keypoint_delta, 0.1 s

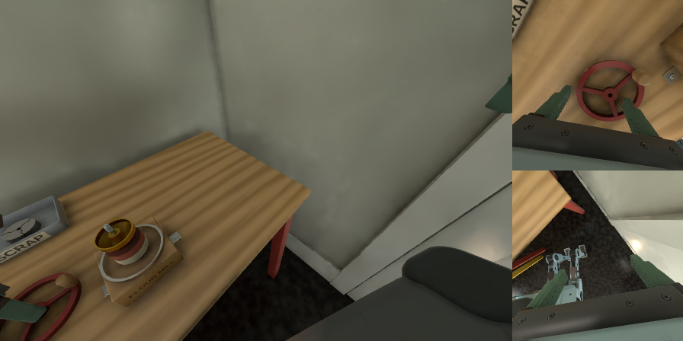R 319 66 202, 0 100 0, 93 0 35, 110. L -427 377 58, 1 100 0, 98 -1 -21, 89. Base. Camera 410, 0 68 73, 100 0 0

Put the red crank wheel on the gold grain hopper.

L500502501500501499500500499
